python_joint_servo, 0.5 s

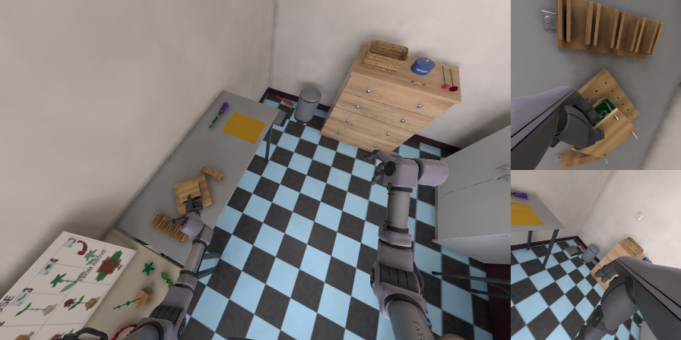R joints 24 25 91 25 -78 1, 592 -425 1120, 0 0 -100, 100 0 0, 96, tips 15 -12 123, 26 105 124, 5 106 125, -16 106 122, -40 102 103. L joints -10 2 75 -40 -32 -127, 440 382 884, 88 44 -15, 17 -1 99, 0, tips 15 -40 124, 21 -55 125, 5 -54 125, -12 -42 56, -28 -40 51. Torso joints 656. Base. Camera 222 8 1748, 44 6 -90, 13 -99 0
right.servo_j([0.425, 0.432, 1.592, 0.430, -1.370, 0.009])
right.gripper.move(0.096)
right.move_thumb(0.015, -0.012, 0.123)
right.move_index(0.026, 0.105, 0.124)
right.move_middle(0.005, 0.106, 0.125)
right.move_ring(-0.016, 0.106, 0.122)
right.move_little(-0.040, 0.102, 0.103)
left.servo_j([-0.181, 0.027, 1.318, -0.704, -0.555, -2.210])
left.gripper.move(0.000)
left.move_thumb(0.015, -0.040, 0.124)
left.move_index(0.021, -0.055, 0.125)
left.move_middle(0.005, -0.054, 0.125)
left.move_ring(-0.012, -0.042, 0.056)
left.move_little(-0.028, -0.040, 0.051)
torso.move(0.656)
base.move(0.000, 0.000, 0.000)

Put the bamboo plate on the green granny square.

left.servo_j([-0.144, 0.031, 1.422, -0.373, -0.803, -2.519])
left.move_thumb(0.015, -0.039, 0.124)
left.move_index(0.021, -0.056, 0.125)
left.move_middle(0.005, -0.053, 0.126)
left.move_little(-0.028, -0.039, 0.052)
